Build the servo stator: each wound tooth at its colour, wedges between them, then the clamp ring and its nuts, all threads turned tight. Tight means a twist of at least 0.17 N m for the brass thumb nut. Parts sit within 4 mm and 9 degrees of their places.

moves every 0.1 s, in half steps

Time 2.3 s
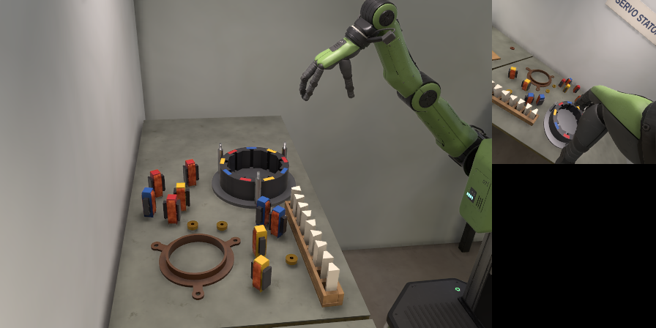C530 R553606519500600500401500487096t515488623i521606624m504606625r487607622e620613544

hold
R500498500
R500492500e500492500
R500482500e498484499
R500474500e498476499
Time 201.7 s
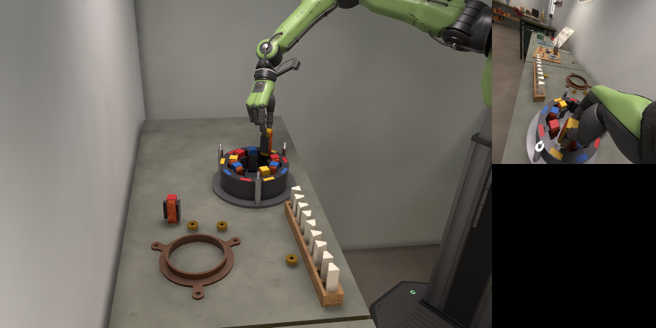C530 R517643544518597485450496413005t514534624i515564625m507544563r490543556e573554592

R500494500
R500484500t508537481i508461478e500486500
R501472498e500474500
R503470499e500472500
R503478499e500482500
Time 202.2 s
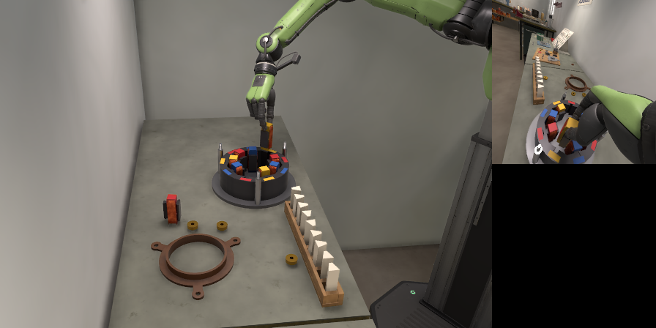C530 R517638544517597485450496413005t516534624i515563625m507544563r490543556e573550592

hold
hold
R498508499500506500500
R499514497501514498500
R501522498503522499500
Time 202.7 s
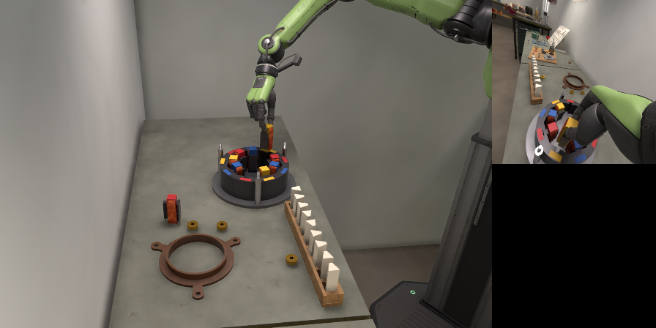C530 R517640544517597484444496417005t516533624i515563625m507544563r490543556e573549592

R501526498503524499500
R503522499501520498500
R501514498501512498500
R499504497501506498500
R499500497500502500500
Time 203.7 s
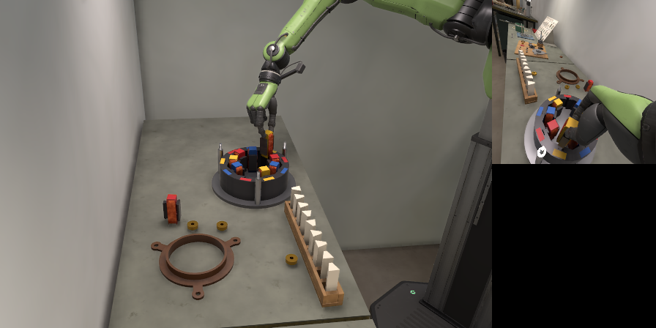C530 R517644543517597484436498423005t516533624i515563625m507544563r490543556e573551593

R498482499499486502500
R500482500499486502500t504537481
hold
hold
R500498500
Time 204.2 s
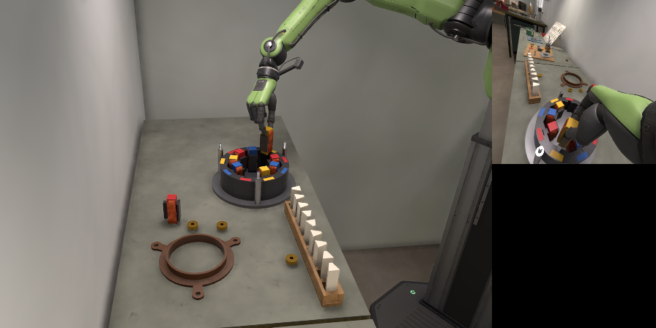C530 R517642543517597484442497419005t516533624i515563625m507544563r490543556e573550593

hold
hold
hold
hold
R500500500
R500504500e500506500
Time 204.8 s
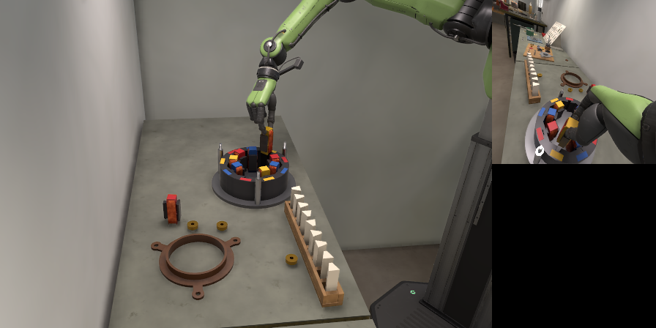C530 R517642544517597485442497419005t516533624i515563625m507544563r490543556e573550593

R501504498e500508500
R499504497e499508497
R501504498e499508497
R500506500e500508500
R500506500e500510500
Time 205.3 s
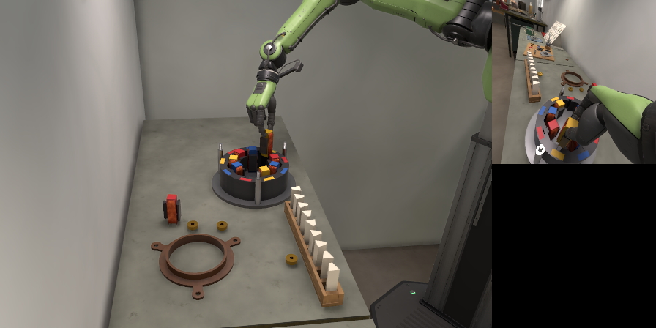C530 R517644543517597484442497419005t516533624i515563625m507544563r490543556e573552593

R500508500e500510500
R501508498e500510500
R501508498e500510500
R500506500e500510500
R500506500e500508500
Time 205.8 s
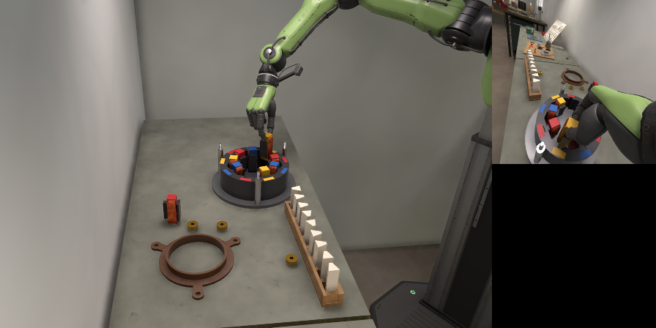C530 R517646543517597484442497419005t516533624i515563625m507544563r490543556e573555593

R500506500e500508500
R501506498e500508500
R501504498e500506500
R501504498e500506500
hold
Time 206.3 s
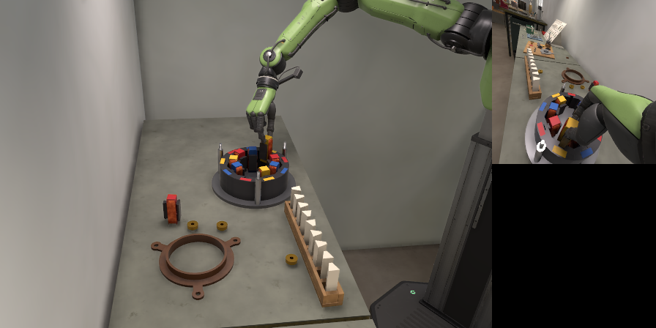C530 R517649543517597484442497419005t516533624i515563625m507544563r490543556e573557593

R500500500
R500500500
hold
hold
hold
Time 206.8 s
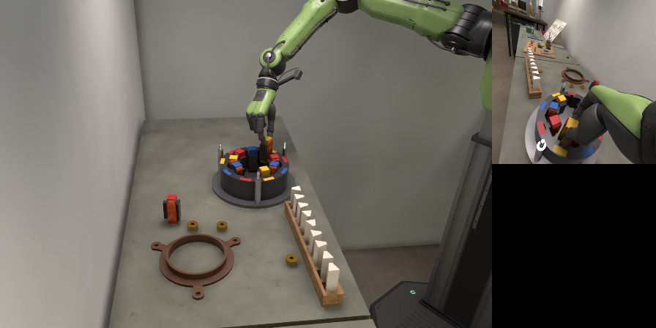C530 R517649544517597484442497419005t516533624i515563625m507544563r490543556e573558593

R501500498
R501514498e500516500
R500532500500498500500e500534500
R500542500e500544500
R498538499e501540498
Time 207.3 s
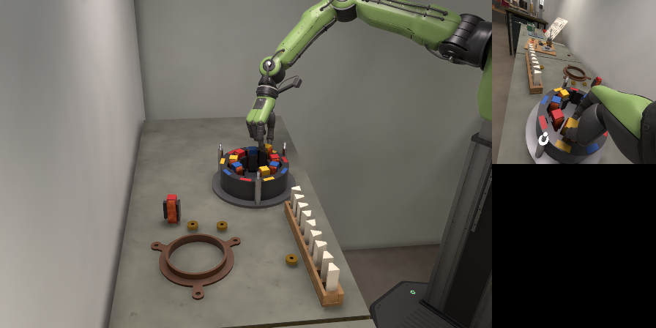C530 R517657544517597485443497418005t516533624i515563625m507544563r490543556e573564593

R499526497e500530500
R501510498
hold
hold
hold
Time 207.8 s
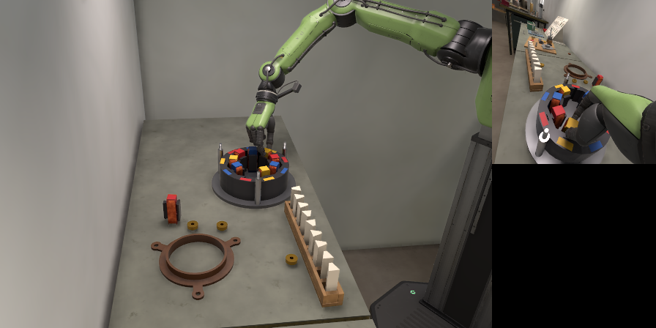C530 R517659543517597485443497418005t515533624i515563625m507544563r490543556e573567592

Rt504536483i508462480
R501500498t501518494i503480493
Rt500499500i500501500
Rt500499500i500502500
R500500500500500500500t501498500i500503500
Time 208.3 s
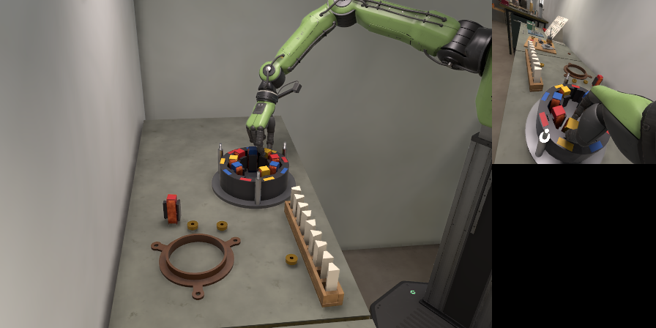C530 R517659543516597485442497418009t515531624i515566625m507544563r490543556e573567592

Rt500497500i500503500
Rt500492500i500505500m500499503r500499503
Rt500494500m500500506r500499505
Ri500501500m500500506r500499505
Ri500498500m500500506r500499505
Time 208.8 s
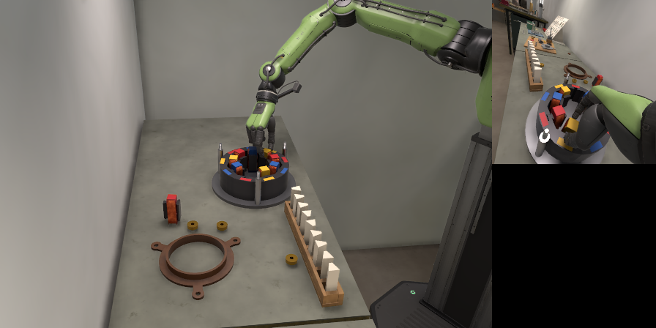C530 R517659543516597485442497418018t515525624i515571625m507544568r490542560e573567592

Rm500500502r500499505
Rm500500502r500498504
Rm500500502
Rm500499503
Rm499500502r500500501
Rm499500502
R500494500
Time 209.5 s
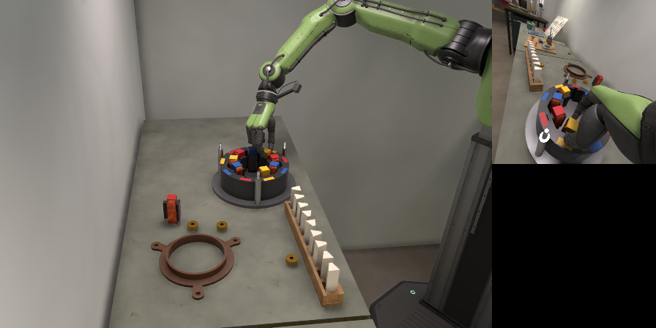C530 R517659543516597485442497418017t515524624i515569625m506543573r490540566e573567592

R500480500m500500501e500480500
R500464500e500466500
R503454499e500458500
R503452499e500456500
R502462501e500460500
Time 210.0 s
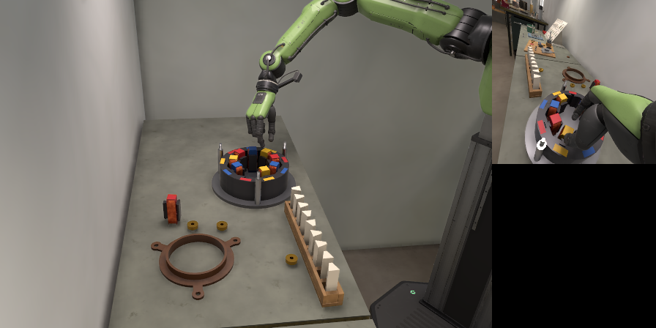C530 R517650543517597485443497418017t515524624i515569625m506543574r490540566e573558592

R502480501e500478500
R500494500
hold
hold
hold
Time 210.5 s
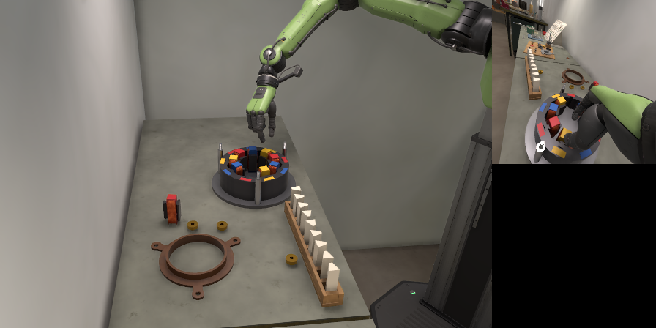C530 R517647543516597485442497418017t515524624i515569625m506543574r490540566e573556592

hold
B500500505
B500500518
R501500498 B500500536
B500500551
R500500494 B500500562
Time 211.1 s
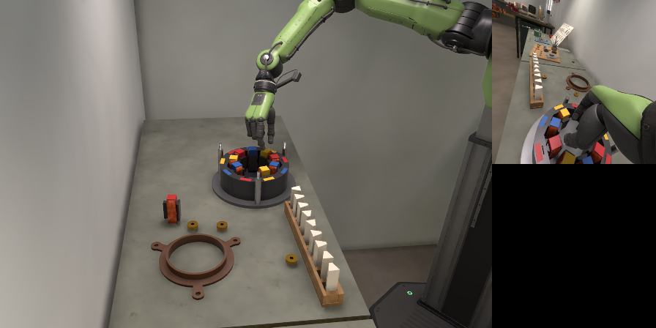C530 R516647528518597486450497413017t515524624i515569625m506543574r490540566e567556582

B500500567
B500500566
B500500560
R502498501 B500500549
B500500535
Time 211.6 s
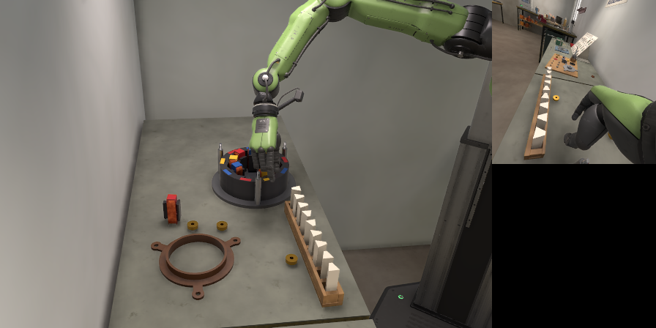C530 R520647490520597491471497404017t515524624i515569625m506543574r490540566e557555554

R499500502 B500500517
R499500504 B504500504
B512500498
B522500498
B532500499
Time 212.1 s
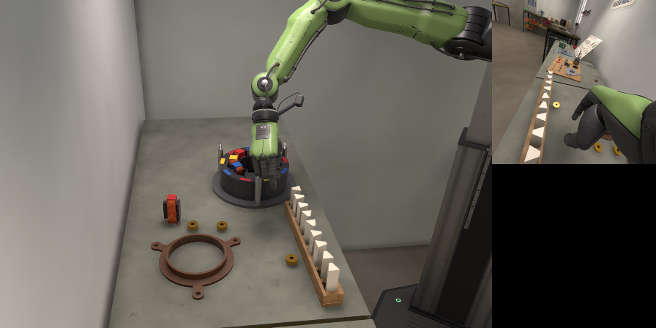C530 R519647483520597491474497403017t515524624i515569625m506543574r490540566e553556546

B542500500
R499502497 B550500500
B557500500
B562500500
B566500500
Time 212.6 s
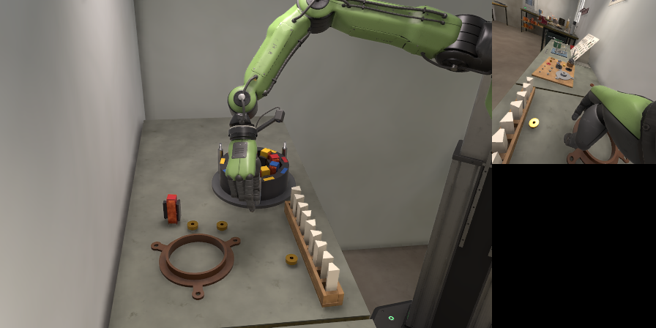C530 R504647458521597491474497403017t515524624i515569625m506543574r490540566e539556523

B568500499
B568500499
B567500499
B564500500
B560500500
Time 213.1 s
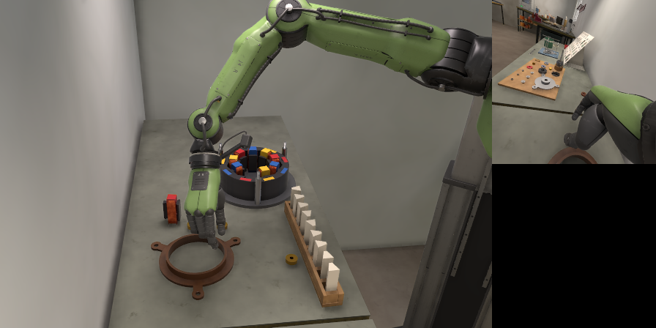C530 R487647430521597491474497404017t515524624i515569625m506543574r490540566e521556492

B554500500
B546500500
B537500500
B527500500
B517500500
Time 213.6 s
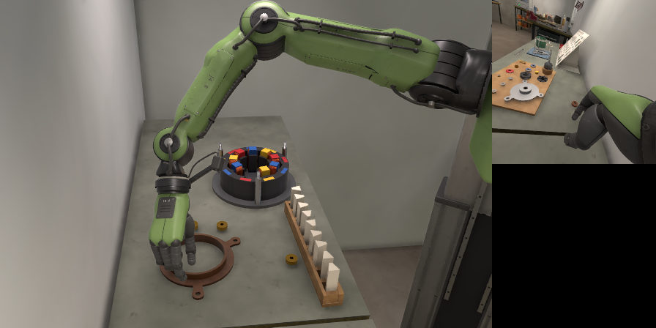C530 R473648407521597492474497404017t515524624i515569625m506543574r490540566e509556473

B507500499
B501500492
B499500478
B500500462
R499500504 B500500449
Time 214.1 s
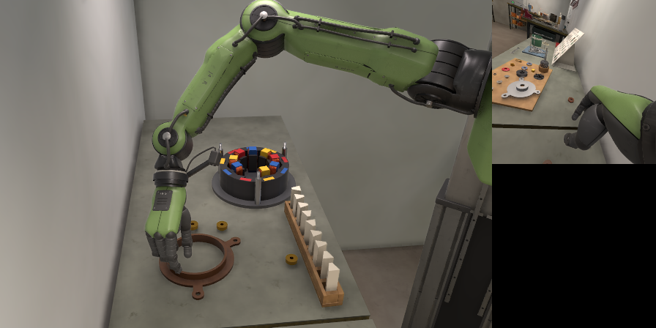C530 R470647416520597490468497405017t515524624i515569625m506543574r490540566e509556479

B500500439
R499500502 B500500431
B500500427
B500500428
R500500500 B500500432
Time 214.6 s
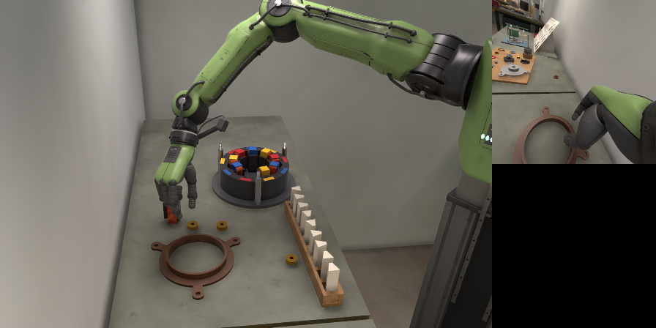C530 R468647458517597485445497416017t515524624i515569625m506543574r490540566e522556509

B500500440
B500500450
R501498496 B500500463
B500500477
hold
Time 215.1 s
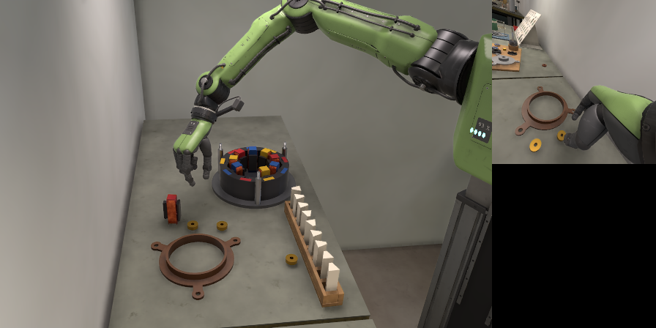C530 R473647485514597483433497426017t515524624i515569625m506543574r490540566e535556527

R500500496
hold
hold
hold
R494502500501508498500t500499500i500502500
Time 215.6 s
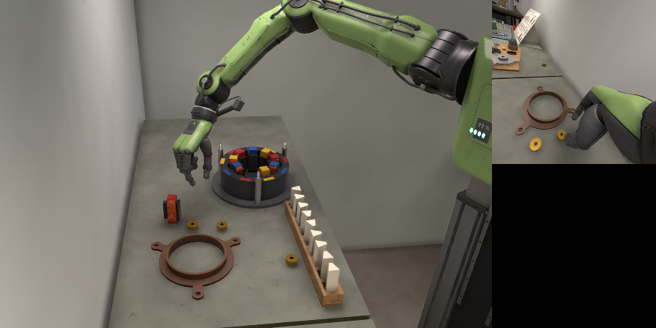C530 R473647486514597483432497427017t515524624i515569625m506543574r490540566e535556527

R487502501503518499500t500496500i500504500
R478504501503524499500i500504500
R476506502503530497500
R476508502503532497500
R476508502504532500500
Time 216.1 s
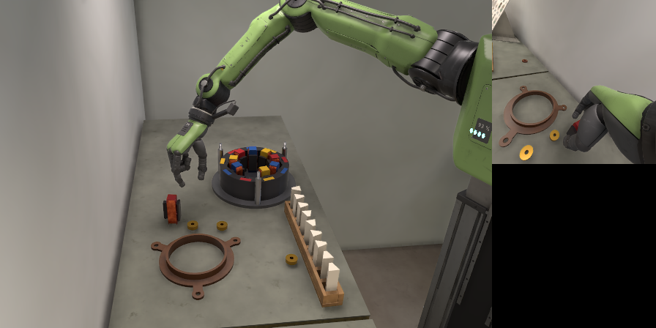C530 R468649486513598482417500444023t515521624i515573626m506543574r490540566e533555525

R476508502504534500500
R474508501504534500500
R475506499502532501500
R474508497500532500500
R474506497499532502500
